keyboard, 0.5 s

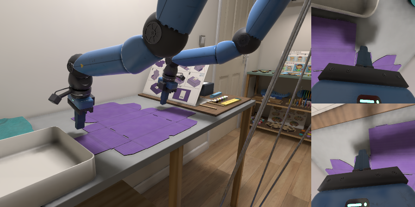R 41 272 965, -18 97 18, 68 26 -69, 0. L -275 273 652, -18 97 18, -68 -26 69, 0. Base. Camera 311, 0 28 96, 100 0 0

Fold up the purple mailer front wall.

R> d11 f23 s12 L> d12 f24 s14
